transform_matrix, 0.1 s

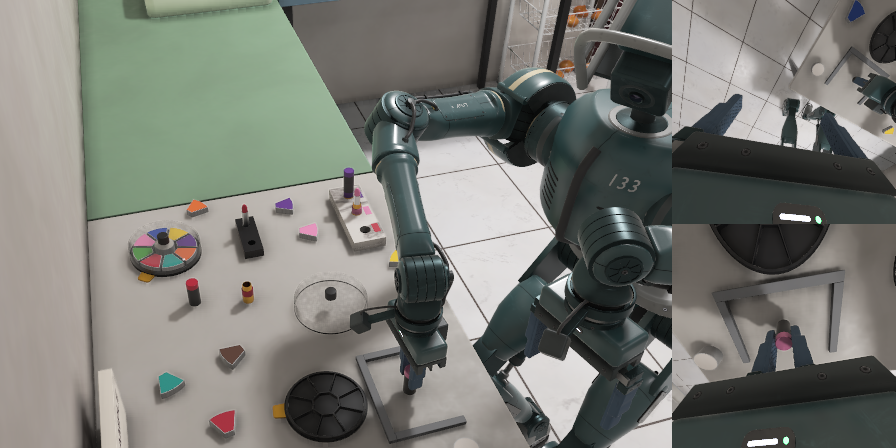R 488 38 39, 0 -1 -100, -20 -98 1, 20. L 454 276 259, 0 0 -100, 0 -100 0, 110. Base. Camera 966 578 938, -41 -65 -64, -85 53 0
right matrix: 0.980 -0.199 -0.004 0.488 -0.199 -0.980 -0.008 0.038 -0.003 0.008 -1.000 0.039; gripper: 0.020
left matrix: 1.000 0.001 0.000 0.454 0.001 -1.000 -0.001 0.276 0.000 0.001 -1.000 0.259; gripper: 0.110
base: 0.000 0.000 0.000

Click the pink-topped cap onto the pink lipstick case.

right matrix: 0.980 -0.199 -0.003 0.485 -0.199 -0.980 -0.007 0.029 -0.001 0.007 -1.000 0.061; gripper: 0.012
